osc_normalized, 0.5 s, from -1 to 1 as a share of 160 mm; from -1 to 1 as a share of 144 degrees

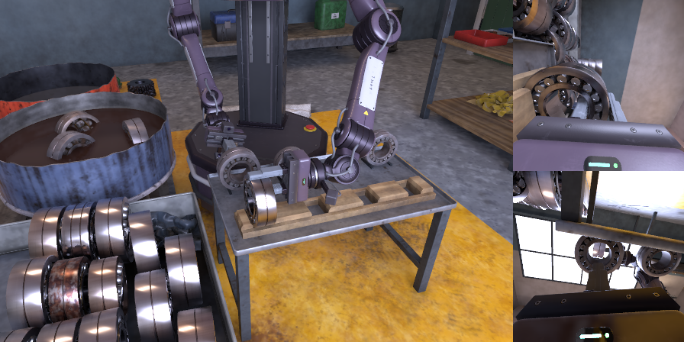R 354 9 376, 88 48 -1, -46 85 -26, 0. L 559 112 422, 47 -88 0, 0 0 100, 32. Base. Camera 1224 264 872, -83 -18 -52, -21 98 -1

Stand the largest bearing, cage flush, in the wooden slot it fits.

[0.076, 0.044, -0.015, -0.027, -0.016, -0.005, 0.99, 0.010, -0.007, 0.006, 0.000, 0.002, -0.003, 0.10, 0.000, 0.000, 0.000]
